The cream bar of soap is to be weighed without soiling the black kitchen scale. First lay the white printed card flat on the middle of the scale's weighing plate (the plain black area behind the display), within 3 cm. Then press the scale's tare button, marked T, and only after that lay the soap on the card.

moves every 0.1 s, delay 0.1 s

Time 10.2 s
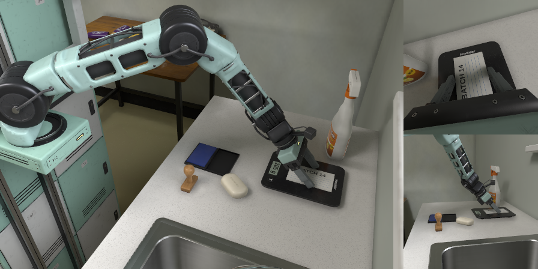C538 R580683437562574473460500408076e487576439

hold
hold
R499500501
R497492501
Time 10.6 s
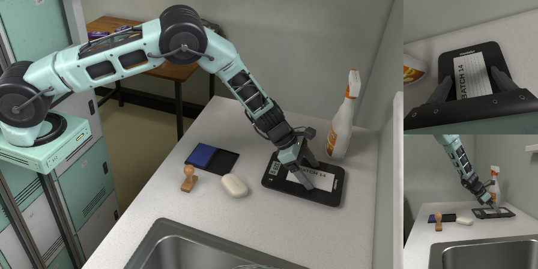C538 R580683437562574473460500408090e487576439

R493478500500502501500
R481472499500506501460
R463479497500512501460
R450490496500516500460
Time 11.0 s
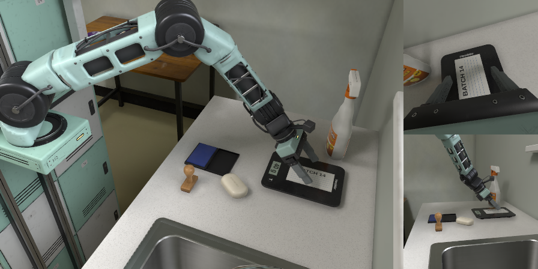C538 R576676437560574471457500410090e485570439

R446497495500518500500
R451504496500516501460e490487514
R463511497500512501460
R476511499500508501460
